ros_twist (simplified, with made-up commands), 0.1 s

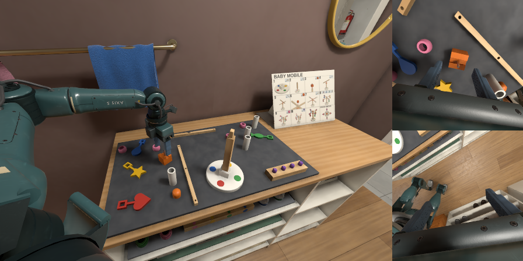R 399 -287 1200, 7 4 -100, 50 -87 0, 110. L 431 365 928, 0 0 -100, -29 -96 0, 62. Base. Head 28 36. Camera 107 41 1326, 72 38 -58, 47 -88 0

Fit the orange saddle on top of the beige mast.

right_twist: {linear: {x: 0.000, y: 0.000, z: 0.000}, angular: {x: 0.00, y: 0.00, z: 0.00}}
right_gripper: {position: 0.110}
left_twist: {linear: {x: 0.009, y: -0.006, z: -0.101}, angular: {x: 0.00, y: 0.00, z: 0.00}}
left_gripper: {position: 0.062}
cmd_vel: {linear: {x: 0.000, y: 0.000}, angular: {z: 0.00}}
head: {pan: 0.00, tilt: 0.00}
